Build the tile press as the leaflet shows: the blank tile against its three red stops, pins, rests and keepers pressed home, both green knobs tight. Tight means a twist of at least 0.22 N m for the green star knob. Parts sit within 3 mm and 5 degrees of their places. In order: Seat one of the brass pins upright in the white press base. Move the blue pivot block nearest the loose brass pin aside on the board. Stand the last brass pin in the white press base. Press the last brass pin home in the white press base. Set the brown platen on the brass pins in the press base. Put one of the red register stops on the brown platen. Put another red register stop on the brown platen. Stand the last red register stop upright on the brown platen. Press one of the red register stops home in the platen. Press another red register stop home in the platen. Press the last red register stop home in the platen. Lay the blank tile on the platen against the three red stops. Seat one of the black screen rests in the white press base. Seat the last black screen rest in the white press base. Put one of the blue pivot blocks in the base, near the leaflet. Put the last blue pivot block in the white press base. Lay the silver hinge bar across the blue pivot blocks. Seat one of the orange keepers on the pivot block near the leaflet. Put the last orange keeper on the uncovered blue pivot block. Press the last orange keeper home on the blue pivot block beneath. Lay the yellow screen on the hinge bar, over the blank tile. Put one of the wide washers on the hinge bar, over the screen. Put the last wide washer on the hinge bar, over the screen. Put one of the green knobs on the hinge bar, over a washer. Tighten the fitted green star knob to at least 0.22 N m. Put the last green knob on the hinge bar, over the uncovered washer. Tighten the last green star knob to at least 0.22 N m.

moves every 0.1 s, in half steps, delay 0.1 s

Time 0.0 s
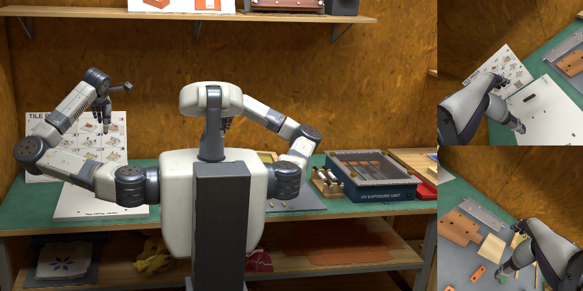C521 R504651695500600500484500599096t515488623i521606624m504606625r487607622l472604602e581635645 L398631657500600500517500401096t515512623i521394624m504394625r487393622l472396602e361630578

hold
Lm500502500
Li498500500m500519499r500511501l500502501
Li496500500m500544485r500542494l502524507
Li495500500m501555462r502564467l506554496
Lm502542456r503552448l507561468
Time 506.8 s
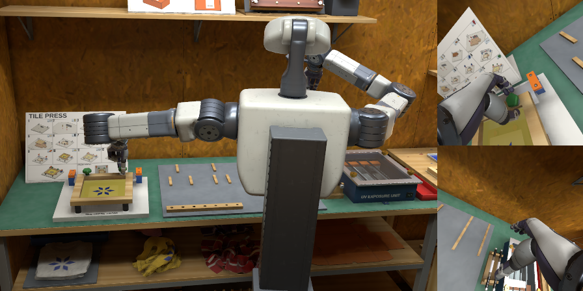C521 R587607699500600500504500600096t515488623i521606624m504606625r487607622l472604602e653590634 L406684681500600500536500407041t515482624i524425625m506425625r490460565l478461559e412607581

L497498504500396500500l501500500
L499498503501382502500
L499498503501378502500
L500500500500380500500
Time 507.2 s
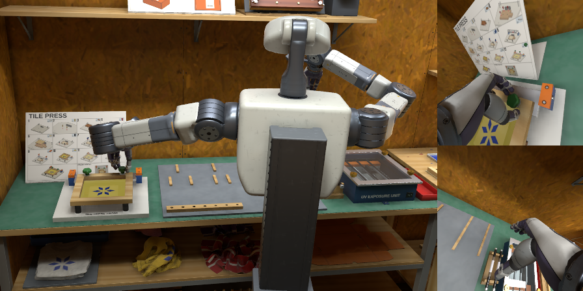C521 R587607699500600500504500600096t515488623i521606624m504606625r487607622l472604602e653590634 L405684682500600500587500451041t515482624i524425625m506425625r490460566l479461560e415616586

L500502500500380500500
L502502499497380499500
L503502501497380499500t500495500i500504500m500504500
L504500500497404499500
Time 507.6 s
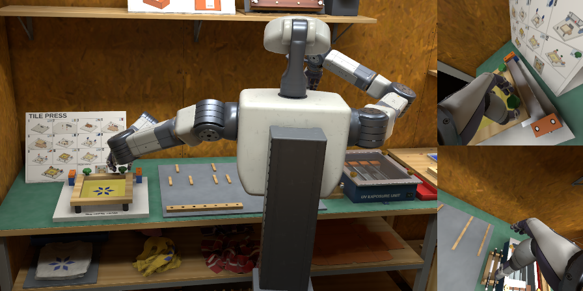C521 R587607699500600500504500600096t515488623i521606624m504606625r487607622l472604602e653590634 L405684682500600501596500528041t515482624i524425625m506425625r490460566l479461560e426630602

L504502500497434499500t500495500i500505500m500504500e543498561
L501502497497466499500t500496500i500505500m500504500
L501500497t500501500m500504500
Li500499500m500505500
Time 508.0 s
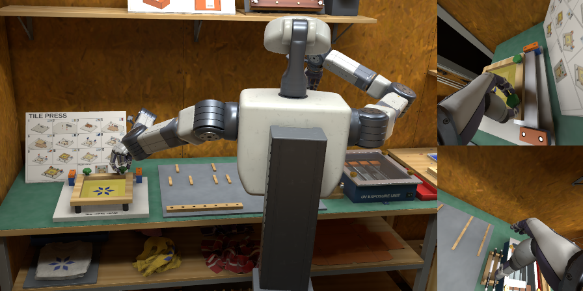C521 R588607699500600500504500600096t515488623i521606624m504606625r487607622l472604602e653590634 L405684682500600500578500563032t515477625i524431625m506430625r490460566l479461560e435631615

Lt500499500i500501500m501500500
Lt501489498i499504499m500502499l500500499
L500500500500506500500t501483496i499508498m500505498r500500497l500500497
L500500500500516500500t501486497i499506498m500505498l501500497
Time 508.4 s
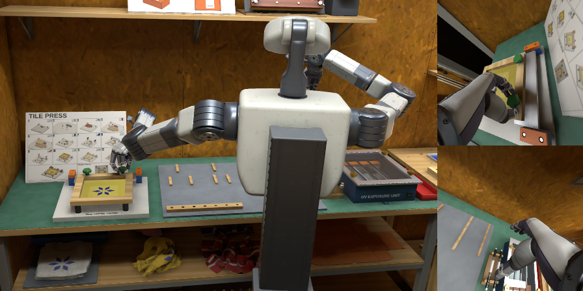C521 R587607699500600500504500600096t515488623i521606624m504606625r487607622l472604602e653590634 L406684682500600500578500563030t515477624i524431625m506431625r490460565l479461559e436631616

L498500501500540500500t501486497i499508498m500506498
L497500499500576500500t501484496i499509498m500507498r500500497l501499497
L497500499502604499500
L499500498502618499500t501481495i499510498m500508497r499500497
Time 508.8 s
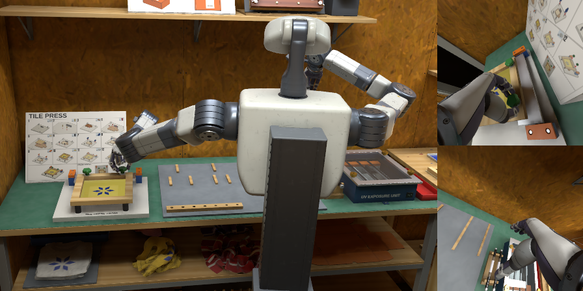C521 R588607699500600500504500600096t515488623i521606624m504606625r487607622l472604602e653590634 L405684682500600500594500533029t515476624i524432625m506432625r491460561l480460555e431631609

L500500500500622500500t501478494i499511498m500509497r499500497l500500498e430442401
L500500500500620500500t501476493i498512497l500500498
L500500500500620500500r500499497l500500498
L502500499501620497500l500499498
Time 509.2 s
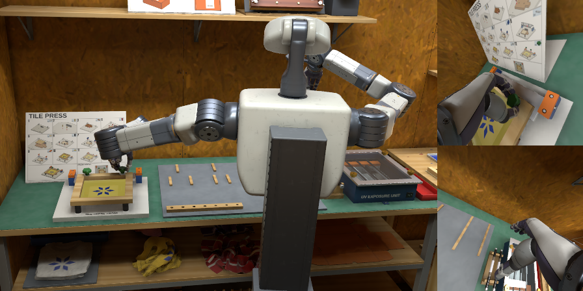C521 R587607699500600500504500600096t515488623i521606624m504606625r487607622l472604602e653590634 L405684682500600499590500456028t515476624i524432625m506432625r490460558l479460553e418622591

L502502499501612497500m499510496
L502502499501594497500
L500500500502578499500r500498499l500499499
L499500498500570500500
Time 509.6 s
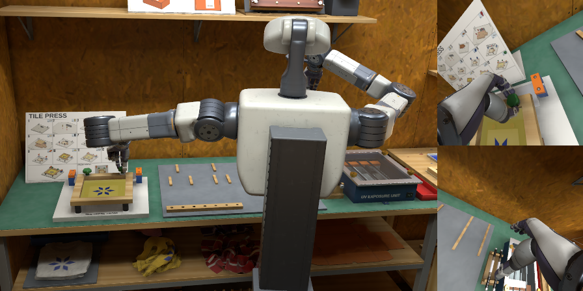C521 R587607699500600500504500600096t515488623i521606624m504606625r487607622l472604602e653590634 L406684682500600499540499408028t515475624i523431625m505432625r490459557l479459551e412610581

L499500498500568500500
L499500498500566500500
L498500501502564499500
L498500501501568497500e509528522
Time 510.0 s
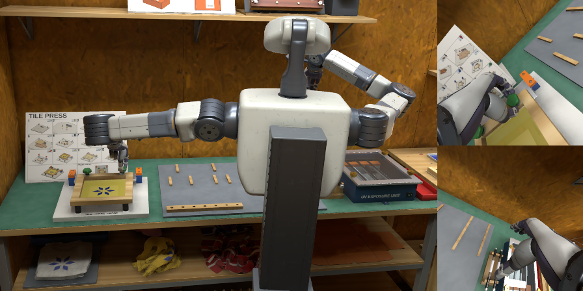C521 R588607699500600500504500600096t515488623i521606624m504606625r487607622l472604602e653590634 L405684682499600499496499400028t515475624i523431625m505432625r490457556l478458550e412608581

L498500501499578498500
L498500501500586500500t501479494m500509497
L500500500500580500500t500490498i500506499m500505499
L500500500502562499500t499500500i500499500m500499500
